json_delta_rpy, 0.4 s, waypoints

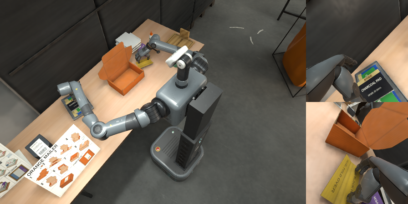R 600 -233 918, 13 -2 -99, 48 88 4, 68, tips 17 4 124, 27 89 125, 6 89 124, -16 89 121. L 684 413 1051, 0 0 -100, -99 10 0, 96, tips 17 19 118, 30 -110 122, 6 -113 122, -19 -113 118. Base. Camera -306 580 2237, 37 -36 -86, -74 -67 -4

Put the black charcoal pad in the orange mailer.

{"right": {"position": {"x": 0.0, "y": 0.0, "z": -8.0}, "grip": 0.70, "thumb": {"thumb_x": 0.1, "thumb_y": 1.3, "thumb_z": 0.0}, "index": {"index_x": -0.2, "index_y": -0.2, "index_z": 0.0}, "middle": {"middle_x": 0.0, "middle_y": 0.2, "middle_z": 0.0}, "ring": {"ring_x": 0.2, "ring_y": 0.2, "ring_z": 0.0}}, "left": {"position": {"x": 0.2, "y": 1.0, "z": -0.5}, "rotation": {"roll": 0.0, "pitch": 0.2, "yaw": -0.6}, "thumb": {"thumb_x": -0.1, "thumb_y": 0.1, "thumb_z": 0.0}, "index": {"index_x": 0.7, "index_y": -3.6, "index_z": -2.0}, "middle": {"middle_x": 0.0, "middle_y": 0.0, "middle_z": 0.4}, "ring": {"ring_x": 0.4, "ring_y": 0.7, "ring_z": 0.6}}, "base": {"forward": 0.6, "left": 0.0, "turn_left": 0.0}}
